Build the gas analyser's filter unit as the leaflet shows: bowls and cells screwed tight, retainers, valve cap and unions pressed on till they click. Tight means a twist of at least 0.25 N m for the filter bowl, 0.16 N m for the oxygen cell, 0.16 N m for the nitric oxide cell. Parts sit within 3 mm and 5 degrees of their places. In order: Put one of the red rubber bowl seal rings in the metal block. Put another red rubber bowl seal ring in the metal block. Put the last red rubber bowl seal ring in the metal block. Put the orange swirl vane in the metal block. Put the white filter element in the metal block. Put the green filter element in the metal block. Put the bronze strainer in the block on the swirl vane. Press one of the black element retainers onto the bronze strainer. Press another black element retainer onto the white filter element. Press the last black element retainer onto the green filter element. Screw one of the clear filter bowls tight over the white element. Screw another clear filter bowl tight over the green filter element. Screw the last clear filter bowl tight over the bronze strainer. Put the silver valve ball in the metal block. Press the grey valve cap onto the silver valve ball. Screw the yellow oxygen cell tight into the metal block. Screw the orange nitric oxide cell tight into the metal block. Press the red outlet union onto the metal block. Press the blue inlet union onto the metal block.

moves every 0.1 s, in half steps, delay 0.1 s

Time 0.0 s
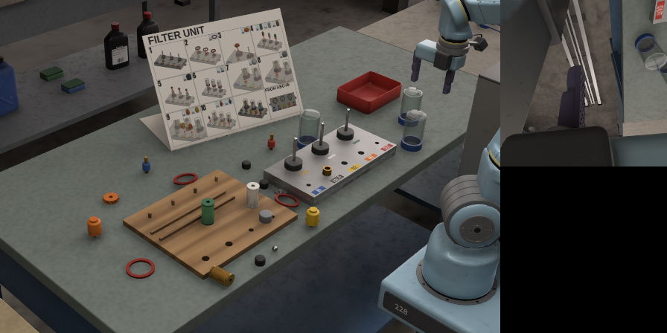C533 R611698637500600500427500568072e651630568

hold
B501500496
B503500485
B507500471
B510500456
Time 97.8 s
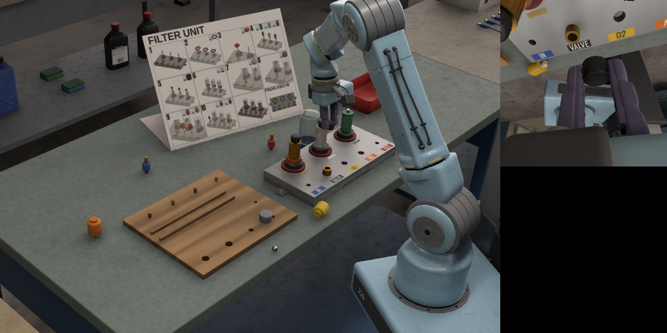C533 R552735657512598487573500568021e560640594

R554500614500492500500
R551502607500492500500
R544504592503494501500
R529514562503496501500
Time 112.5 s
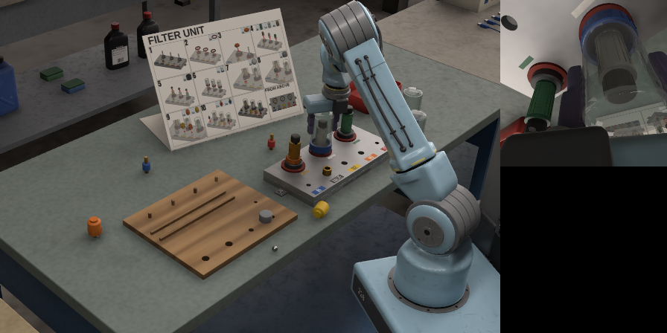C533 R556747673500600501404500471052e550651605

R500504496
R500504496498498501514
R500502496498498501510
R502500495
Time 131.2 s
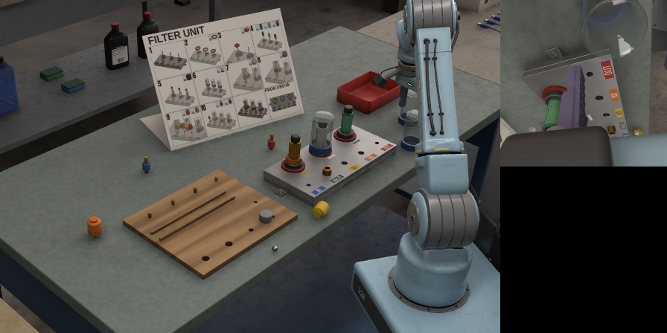C533 R604741696500600500566500425066e594650624

R500500500
hold
R506500504
R515502511
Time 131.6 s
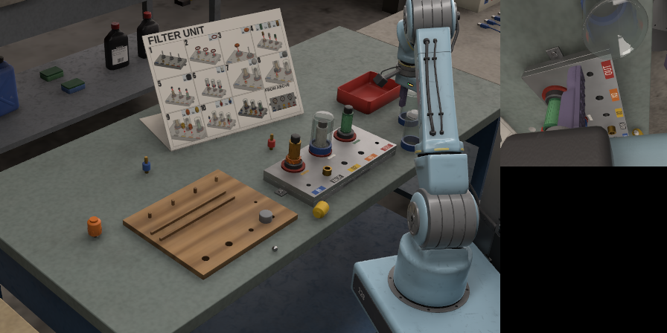C533 R604741696500600500566500425066e594650624

R519516514
R516536513
R509556507
R505566502
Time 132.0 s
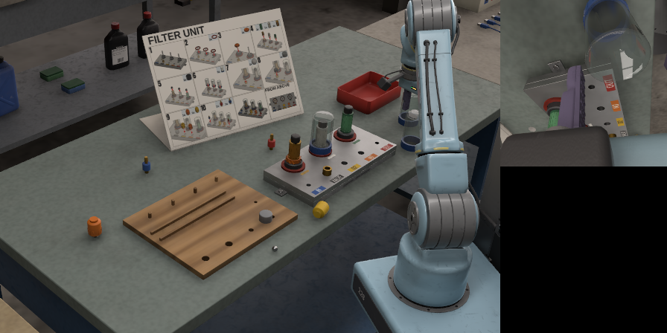C533 R607746699500600500566500425066e595653628

R502556499
R501534497
R501516497
hold
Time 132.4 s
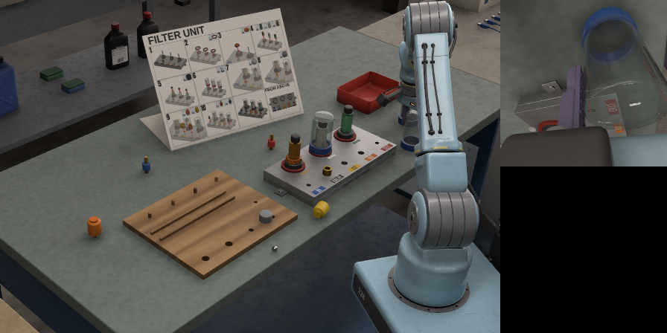C533 R608757698500600500566500425066e596658632

hold
R500500500500500500478
hold
hold
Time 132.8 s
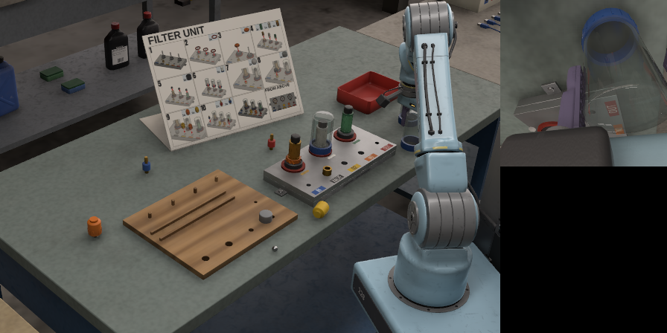C533 R608757698500600500566500425061e596658632

hold
hold
hold
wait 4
R499484498500498500500
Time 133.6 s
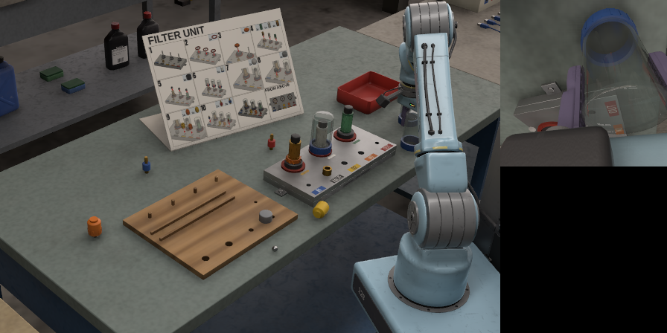C533 R608757698500600500566500425052e596658632

R497462499500494500500
R488430496500476500500
R477406492500452500500e509458458
R466394486500428500500e511452448
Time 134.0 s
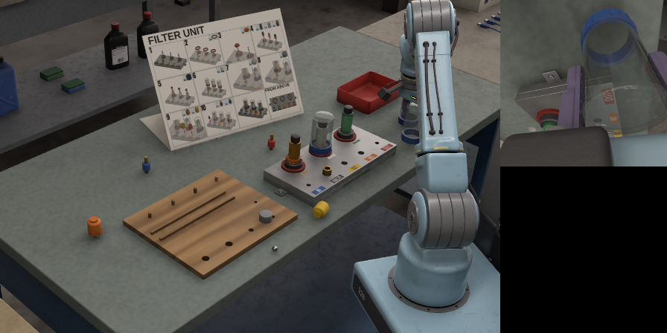C533 R607749698500600500572500431052e596654629

R462398481499414498500e510456451
R460416481499406498500
R462438481499404498500
R466466479497404499500
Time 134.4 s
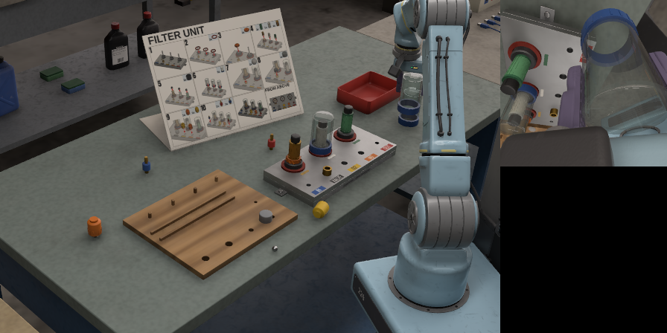C533 R599728694500600500599500485052e598645618

R468488478498402501500
R473500481500404500500
R476500484500402500500
R477500486500404500500e519494493
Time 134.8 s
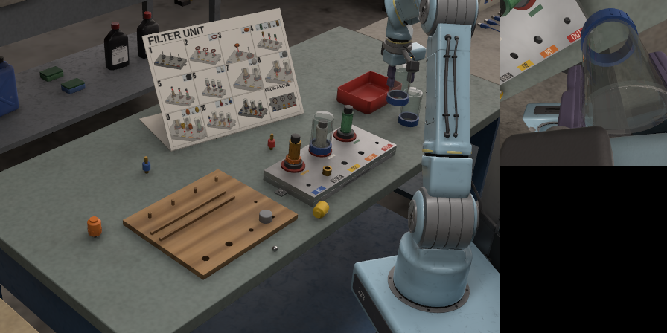C533 R592723690500600500583500555052e600641614

R480500487500404500500e521496494
R483500490499404498500
R483500494499404498500
R481500497500404500500
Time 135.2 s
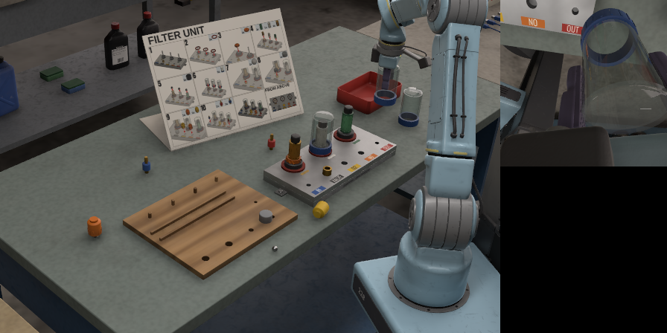C533 R588723687500600500526500597052e603641612

R484498498500404500500
R484500502500404500500
R481500507500402500500e520512513
R478500511499402498500e520514518
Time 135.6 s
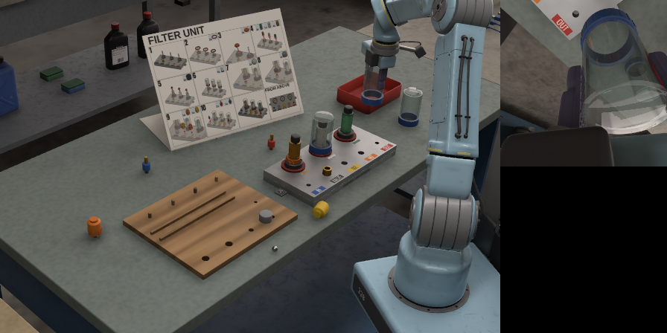C533 R584723686500600500455500589052e606641613

R477500512499402498500
R473500513498402501500
R475500514498410501500
R480500510500434500500
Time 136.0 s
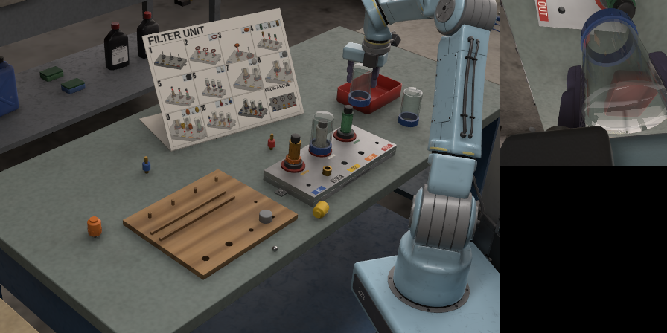C533 R579723689500600500406500535052e609644617

R485500506500460500500e512514513
R489500504500472500500e529520519
R491502506499474498500e550534527
R491502504499476498500e566548536
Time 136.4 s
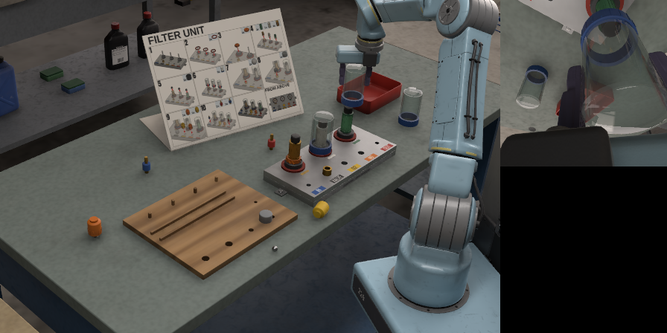C533 R575723690500600500400500498052e612648621

R493510505500480500500e556548533
R498526505501486502500e531534524
R496554501e514528520
R497578499500498500500e510532526
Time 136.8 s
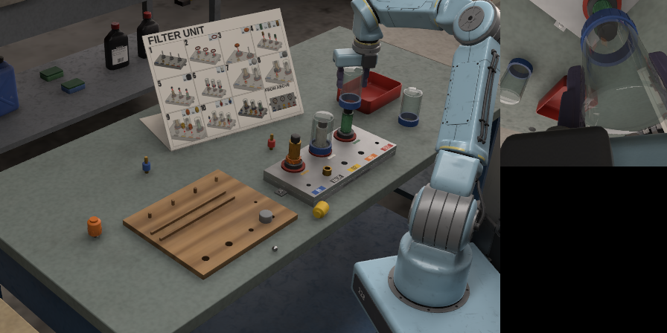C533 R574726691500600500401500483052e623657627

R500576500
R500552500
R499526498
hold
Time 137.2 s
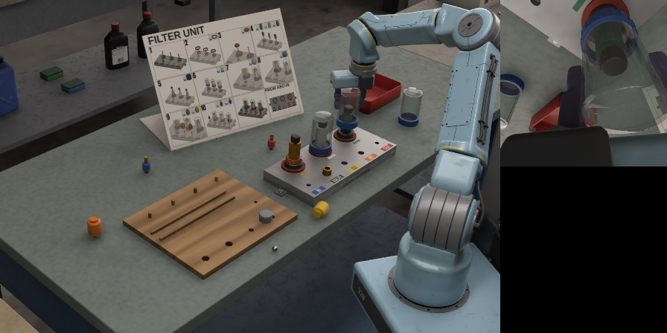C533 R574741691500600500402500482052e625663632

hold
R501500502
R501508502
R499516503498498501500
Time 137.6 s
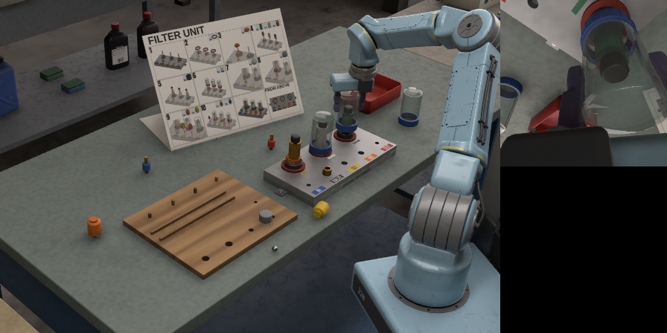C533 R574742691500600500402500482052e625663632

R499516503
R500514500
R502512499
R500512500
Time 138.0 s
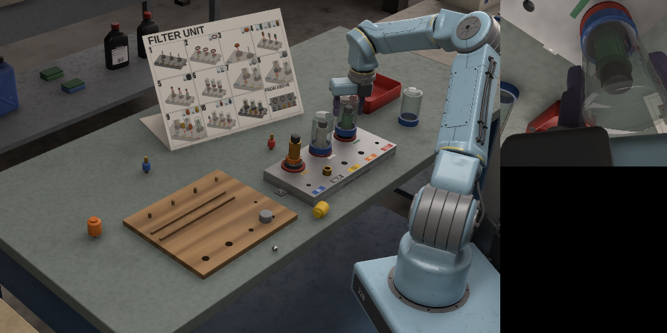C533 R573746691500600499402500481052e625665634

R500508500
R499504498
hold
hold
R499504492500530500500
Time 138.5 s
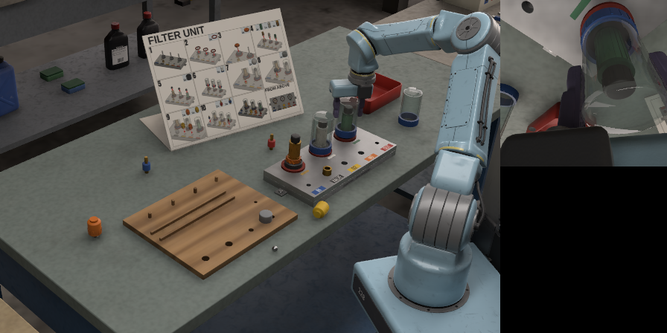C533 R574747692500600499402499482052e625666634

R500504485500562500500
R496506478500588500500e468462478
R492506475501602502500e435440468
R487506477501606502500e412438464
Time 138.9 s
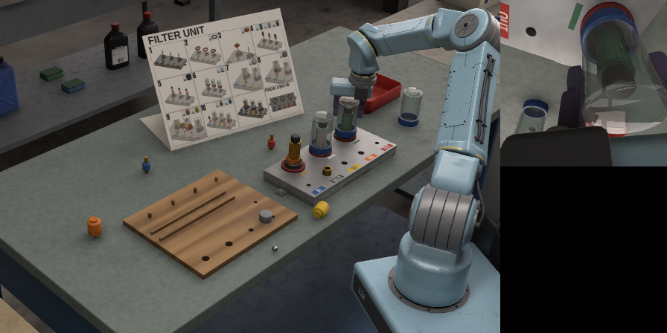C533 R574747689500600499402500522052e622661632

R484504481501606502500e421452469
R481504484501606502500
R478504487501604502500
R475504493501606502500
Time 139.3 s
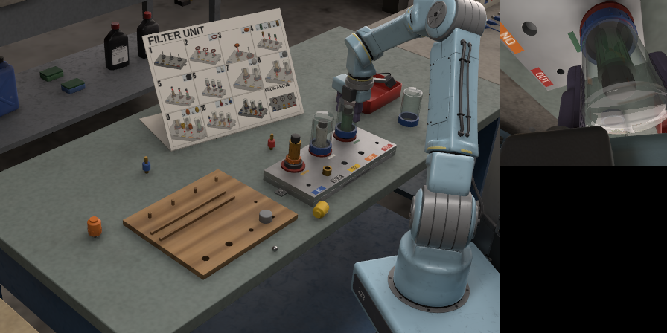C533 R571747685499600499448500585052e606651625

R474504495503606503500
R475504502503606503500
R474504506503610503500
R477502512503610503500
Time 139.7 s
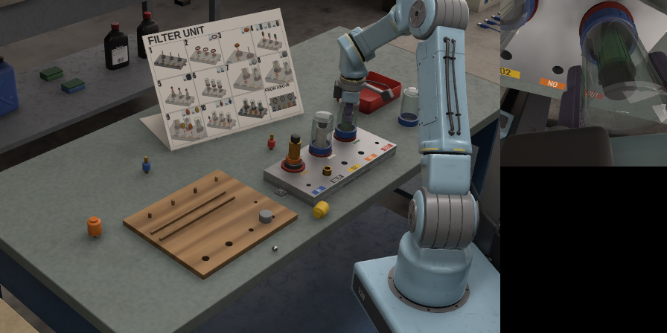C533 R566747684500600499524501597052e596649623

R480502514503614503500e459504499
R484502519504614500500e462508502
R489502522504610500500
R494502524504610500500
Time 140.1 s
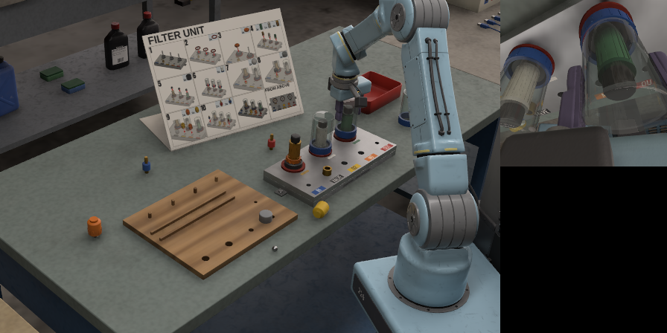C533 R562747687500600499588500548052e587650623

R499502524504612500500
R505502524504614500500
R509502522504612499500
R514502520504612499500
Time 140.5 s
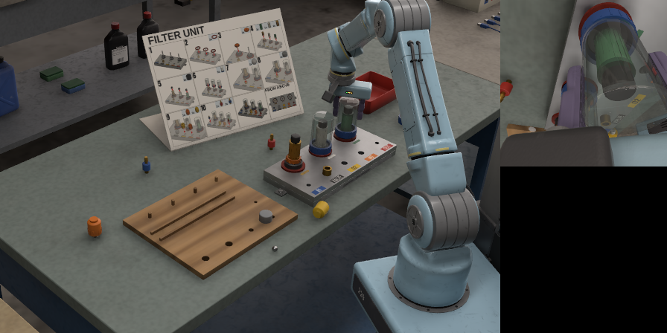C533 R561747692500600499595500468052e579653624

R519502516504612499500
R522502511502614499500e475510502
R525502507502612499500e477508501
R526502500501612497500e473506496
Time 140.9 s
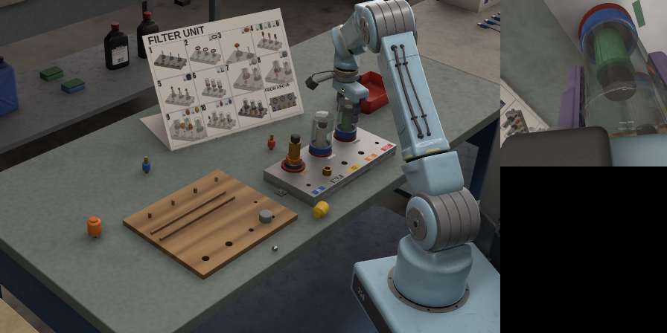C533 R564747696500600499541499409052e573656625

R526502496501612497500
R524502490499614498500
R522504485499610498500
R520504481499612498500
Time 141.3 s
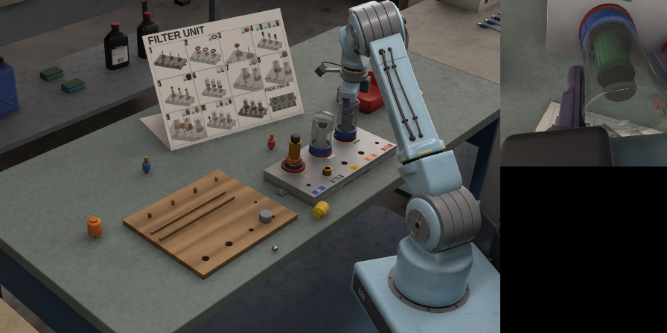C533 R570747696500600499459499409052e567657624

R516504476499610498500
R510504477500598500500e469504487
R506504478498584501500
R502504484498552501500
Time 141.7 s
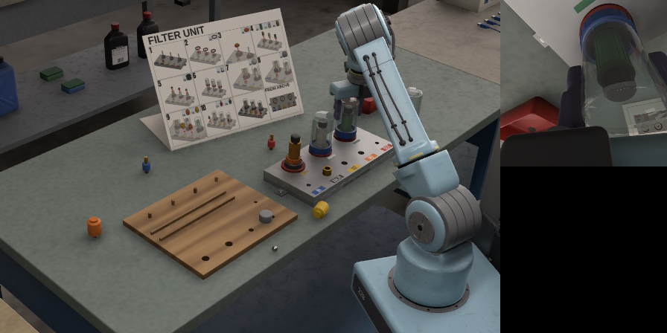C533 R573747693500600499406500466052e560658622

R501504491498522501500
hold
hold
R500500496498498501515
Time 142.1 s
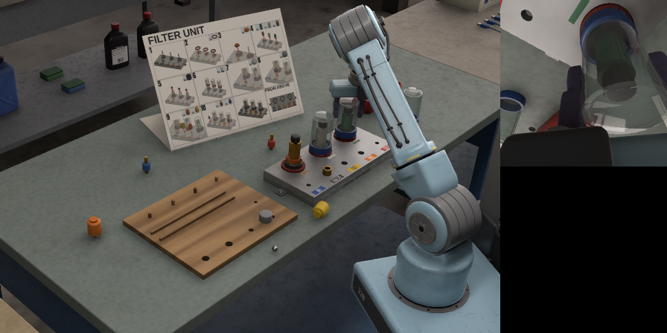C533 R574747691500600499401500489052e557659620

R503498497498498501511
R503498501500498500500
R502498506500492500500
R502500510499468498500
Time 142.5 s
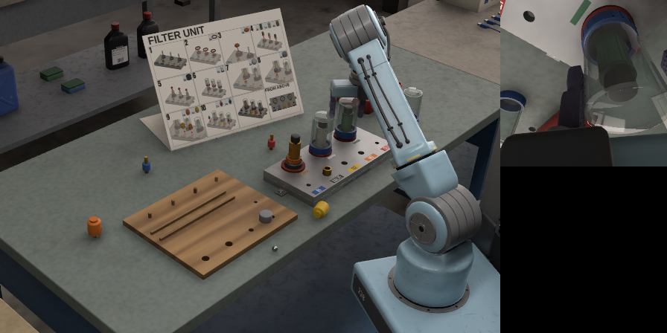C533 R574747691500600499401500488063e557659620

R499500513500442500500
R490500519500418500500
R487498522500400500500
R480498521500390500500
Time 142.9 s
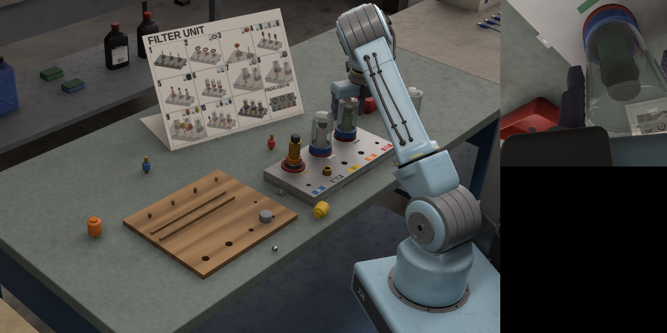C533 R573747694500600499413500451063e561658622

R479498517500388500500e537492511
R474500510500390500500e533492508
R474500506500392500500e528494506
R472500500500388500500
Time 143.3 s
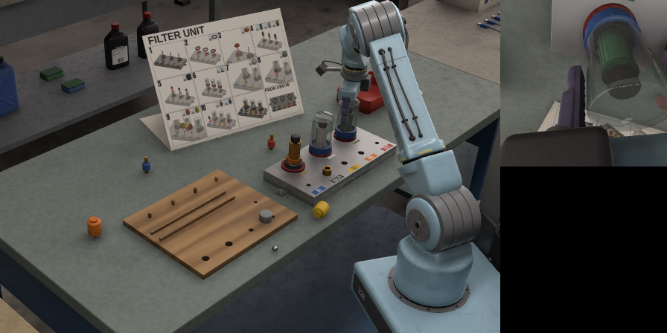C533 R569747698501600500477500403063e569657625

R474500495500390500500
R476500488500392500500
R478500483500392500500
R481500480500390500500
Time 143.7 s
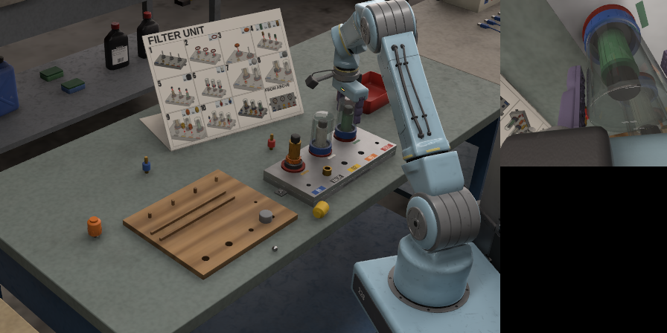C533 R563747696500600500557500418063e574655625

R485500478499390498500e533486496
R492500475501390497500
R498498473500390500500
R502500473500390500500
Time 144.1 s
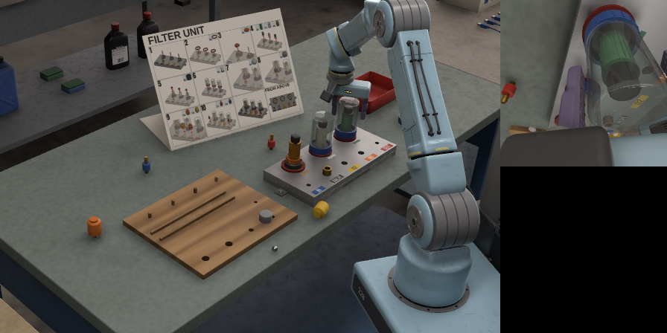C533 R560747692500600501599500487063e581652624

R507502475499390498500
R514500475499390498500
R517500478499390498500e548492496
R522500485499390498500
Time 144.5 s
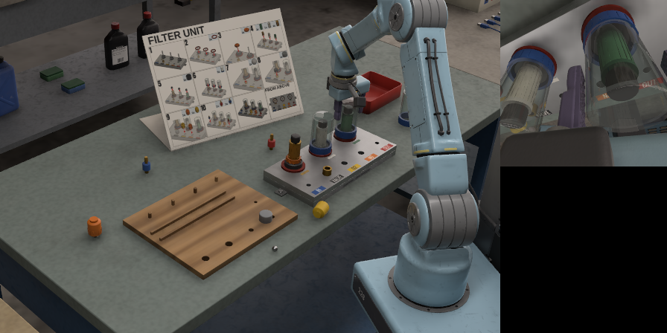C533 R562747686500600500576500565063e588649623

R526500490499390498500
R526500494500394500500
R525500498500396500500
R526500505499394498500
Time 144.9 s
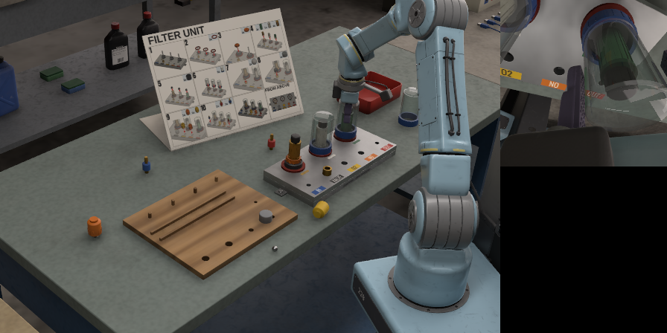C533 R567747683500600500504500600063e598649623

R525500507499394498500e548514513
R522502513499396498500
R520500518499400498500e549524519
R513502521497398499500e568542529
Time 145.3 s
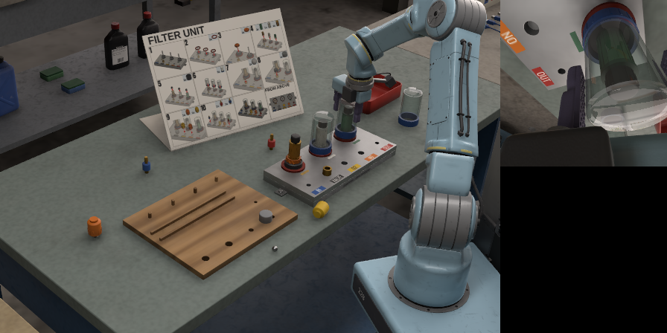C533 R572747685500600500431500573063e608651625

R512502523497394499500e583560536
R508500525500402500500e567558532
R503498523500418500496e532538522
R499500513500446500500e509518512
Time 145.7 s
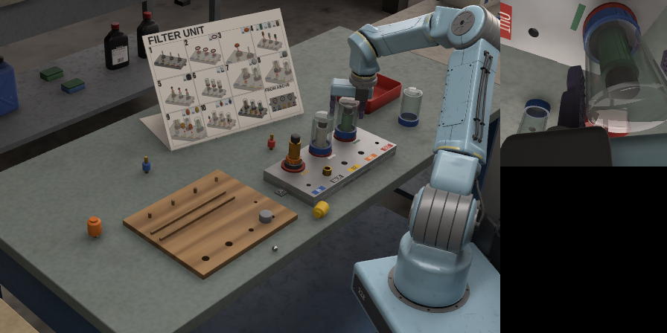C533 R574747690500600500400500505063e623662632

R496502506500476500484e500506506
R496502500500494500500
R496500500
R498500494500520500500
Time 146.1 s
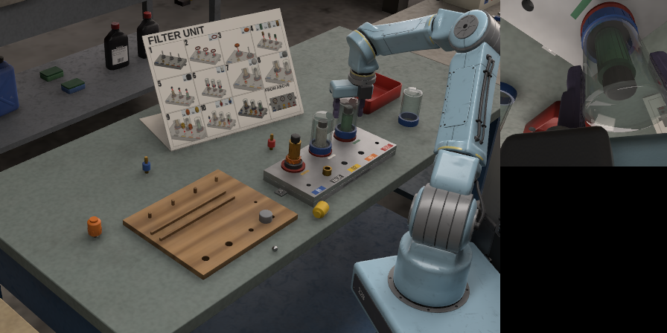C533 R574747692499600500402499480053e624664634

R500500489500548500500
R497500482500576500500e472470483
R493502477500598500500e439448471
R489500478501604502500e417442464
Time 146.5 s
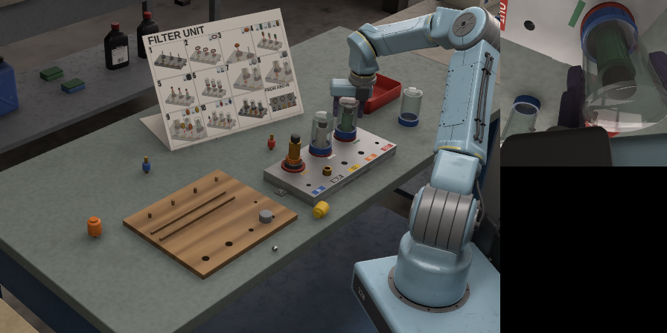C533 R574747690500600500401500513052e621661632

R484500481501606502500e426456471
R481500484501604502500
R478500489501604502500
R475500493501608502500
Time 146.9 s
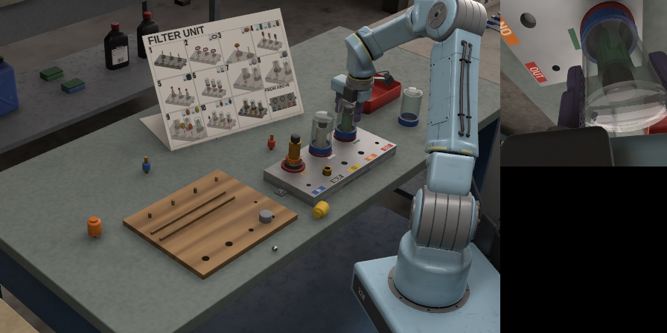C533 R571747685500600500439501579052e606651625

R473500498503608501500
R474500504503608503500
R473500509503608503500
R477500513503608503500e462502498
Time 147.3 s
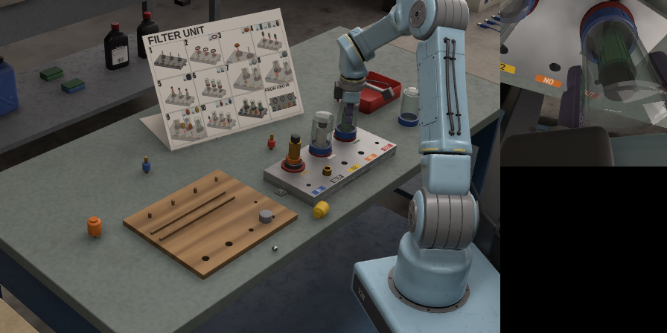C533 R566747684501600499517501599052e596649623

R480500519505610502500e464504502
R483498522504610500500
R487498527504612500500
R493498526504612500500
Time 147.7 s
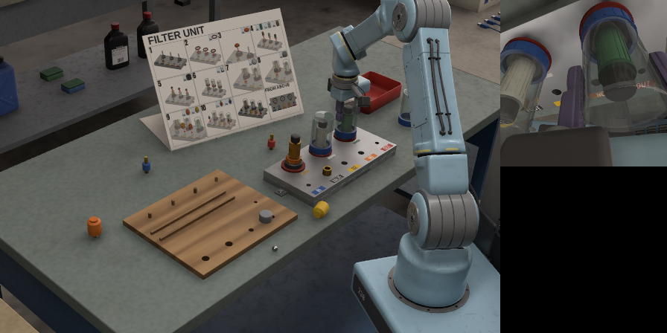C533 R562747686500600498584501555052e588650624

R499498529504610500500
R505498528504610500500
R509498527504610499500e471512503
R514498525504610499500e475510503
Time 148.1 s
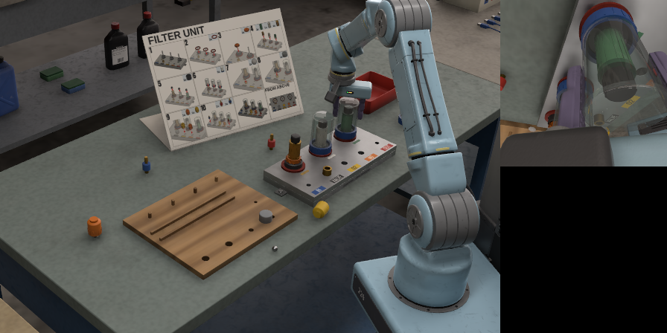C533 R561747692499600498597500475052e580653625

R519498520504608499500
R522498517504608499500
R524498512501612497500
R526498507501610497500
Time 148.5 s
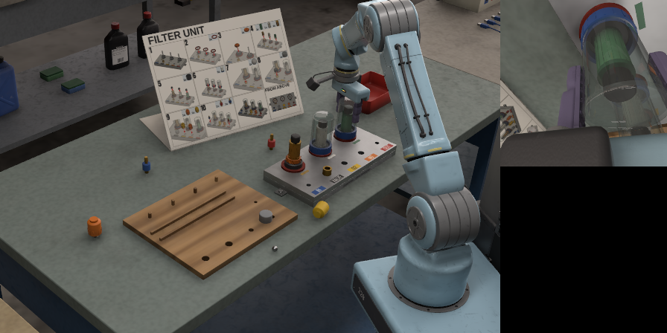C533 R564747696499600499547500412052e574655625

R526500500501608497500
R526500496501610497500
R524500490499608498500e473504491
R520500486499608498500e472504490
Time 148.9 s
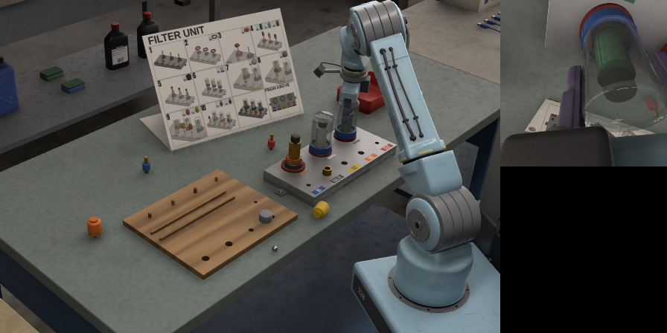C533 R569747697499600500466500406052e568657624

R517500483499612498500e464504486
R511500480497602499500
R508500482498586501500
R503500486498562501500
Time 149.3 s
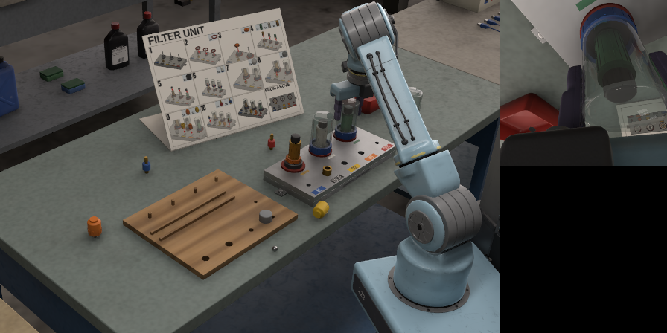C533 R573747693500600501409500459052e561658622

R501500493498530501500
R499500498498508501500
hold
hold
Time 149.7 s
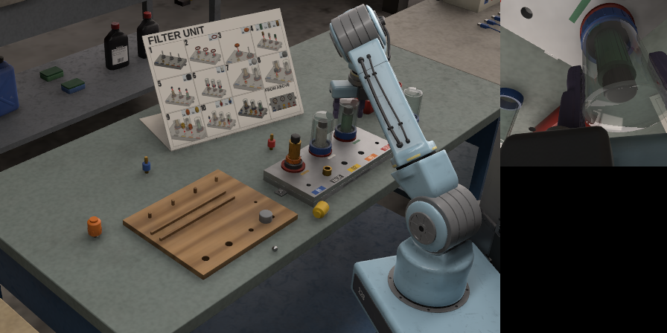C533 R574747692500600501401500487052e557658620

R500498500498500501514
R503498501498500501510
R503498501498498501500
R503500503500492500500
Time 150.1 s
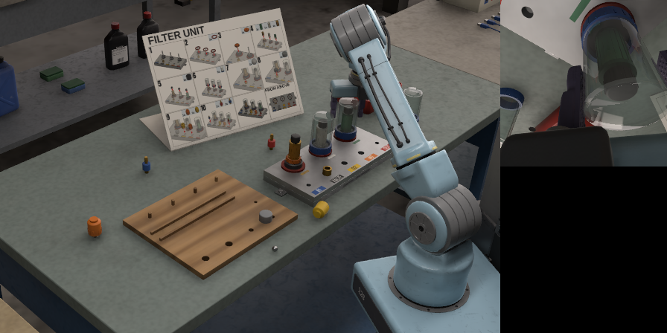C533 R574747692500600500401500487062e558658620

R501500508500468500500
R499498513500442500500
R493498520499418498500
R487500520499400498500
